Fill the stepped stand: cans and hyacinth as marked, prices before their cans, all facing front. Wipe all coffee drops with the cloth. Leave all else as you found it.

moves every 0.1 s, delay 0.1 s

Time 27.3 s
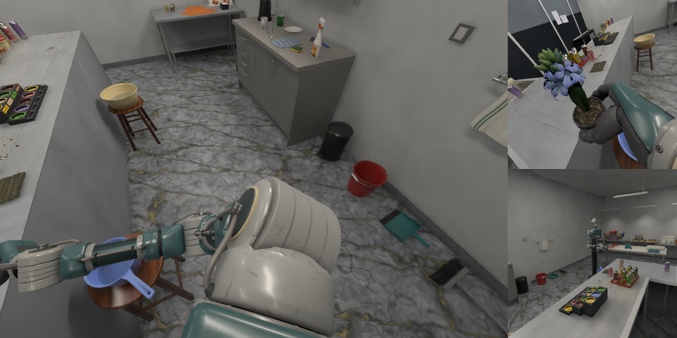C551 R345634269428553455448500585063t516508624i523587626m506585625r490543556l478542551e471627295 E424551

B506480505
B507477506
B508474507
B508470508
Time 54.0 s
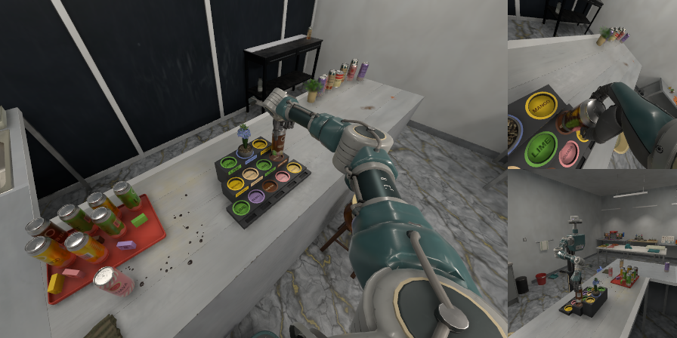C547 R526630424500600500546500589051t515514624i524580626m506579625r490542556l478542551e559573329 E472546

hold
R499499498500500501500
R499501498
R499505498500500502500
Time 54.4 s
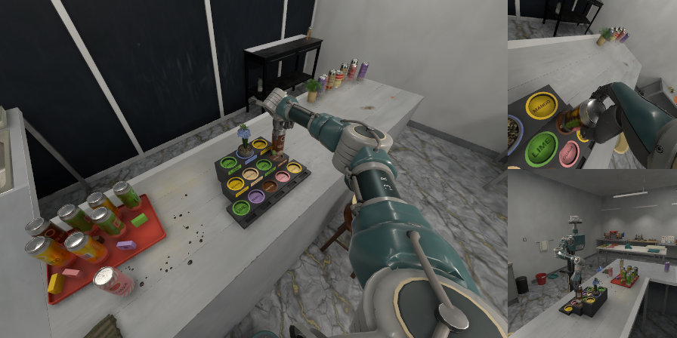C547 R526630424499600500546500589051t515514624i524580626m506579625r490542556l478542551e559573329 E472546

R499509498
R499511497
R500511497
R500508498
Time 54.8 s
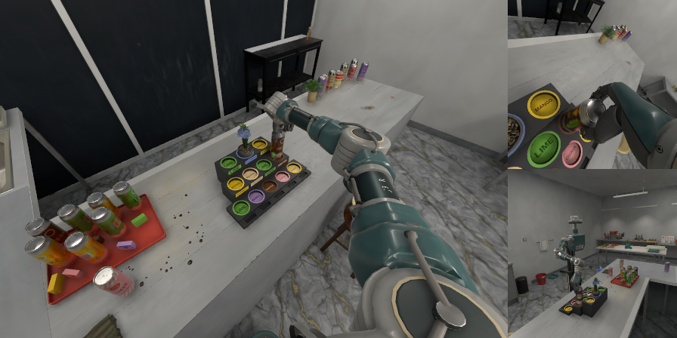C547 R526635424498600500546501589051t515514624i524580626m506579625r490542556l478542551e558575329 E472546

R500505498
R499503498
hold
hold
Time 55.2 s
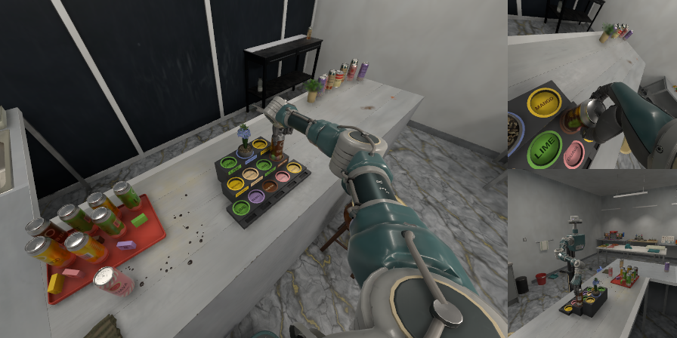C547 R526638424498600500546501589051t515514624i524580626m506579625r490542556l478542551e558576329 E472546

hold
R500499497t500512499i499494500m500494499
Rt500499500i500499500m500499500
Ri500501500m500501500
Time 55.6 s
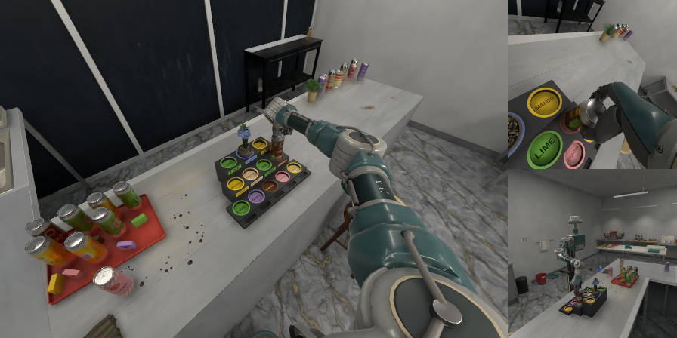C547 R526638424498600500546501589052t515512625i524580626m506579626r490542556l478542551e558576329 E472546

Rt500499500i500502500m500502500
Rt500499500i500503500m500502500
R499498498t500498500i500503500m500503500
Rt500497500i500503500m500504500r500500503l501498502
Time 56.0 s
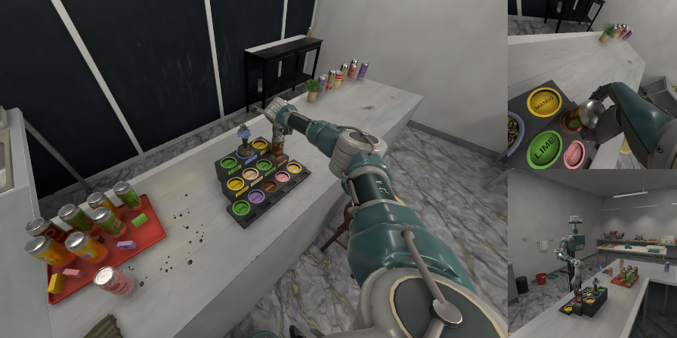C547 R526637424498600500546501589056t515510625i524583626m506581626r490542556l478542551e558576329 E472546

Rr500499504l500499503
Rr501497504l501498506
Rr500499505l500499504
R500493497t500498500i500502500m500503500r500500504
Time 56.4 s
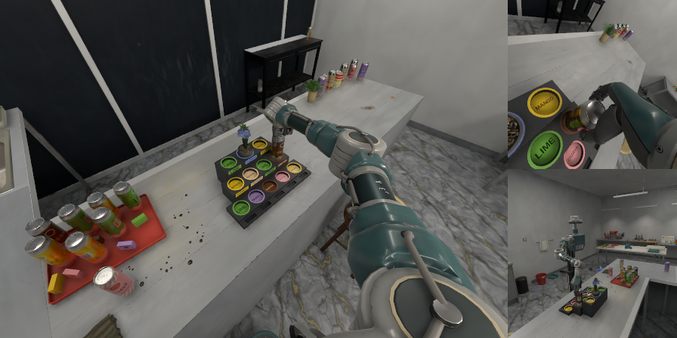C547 R526637424498600500546501589062t515508625i524585626m507585626r490540561l478540556e558576329 E472546

R500482497501500499500r500501503l500500502
R498468497501502500500t500497500i500504500m500504500r500500502
R496457495501505500500r500500502l501500502
R487454490500508500500
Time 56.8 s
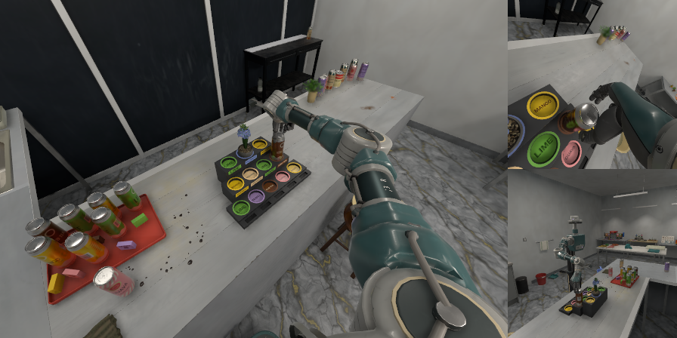C547 R525627423498600501549500587068t515505625i524589626m507589626r490540565l478539558e559572329 E472546

R476457483500510499500e489482506
R465468477499511499500
R458481472499511500500
R455493469499511500500
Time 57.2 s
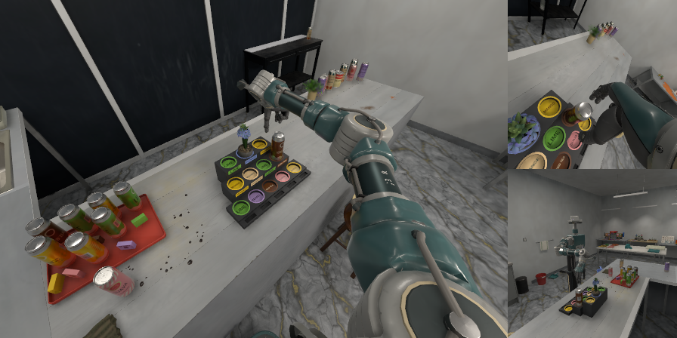C547 R516614417499600501560500580069t515505625i524589626m507589626r490541566l479540559e556567331 E472546

R454498468500511500500
R454499467500511500500
R454499467499511500500e467501504
R454500468499511499500e462501503
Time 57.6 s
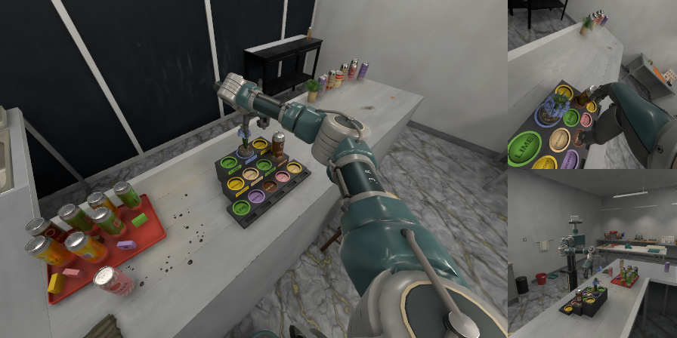C547 R495613402499600501573500568069t515505625i524589626m507589626r490541566l479540559e544569333 E472546

R454502469499511499500e460502501
R456511469499511500500e460507499
R461522472500511500500
R471532479500510500500
